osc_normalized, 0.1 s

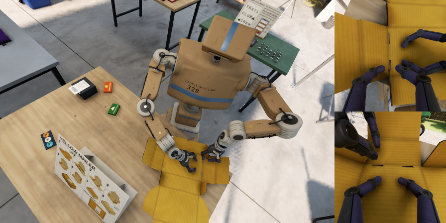R 445 70 15, -1 76 -65, 100 -1 -2, 36, tips 0 -28 145, 0 25 144. L 411 125 64, 24 -10 -96, 0 -99 10, 23, tips 0 20 146, 0 -19 146. Base. Camera 721 -193 952, -54 2 -84, -20 97 15

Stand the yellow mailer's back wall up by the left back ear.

[0.000, 0.000, 0.000, 0.000, 0.000, 0.000, 0.32, 0.000, 0.000, 0.000, 0.000, 0.000, 0.000, -0.002, 0.003, 0.000, 0.000, 0.000, 0.000, 0.62, 0.000, 0.000, 0.000, 0.000, 0.000, 0.000, 0.000, 0.000, 0.000]
